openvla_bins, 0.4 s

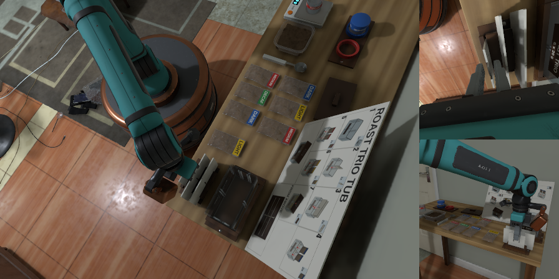R -71 93 831, 18 34 92, 86 40 -32, 18. Camera 1640, -18 -35 -92

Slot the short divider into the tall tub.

127 128 128 128 128 128 1
